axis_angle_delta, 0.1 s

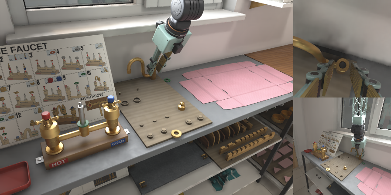R 878 123 850, 46 3 -89, 14 -99 5, 39. Camera 109 617 1303, 71 -42 -56, -48 -87 5

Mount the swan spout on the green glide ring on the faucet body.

position: 0.2 0.1 -0.3; rotation: 0.18 -0.98 -0.03 0.2
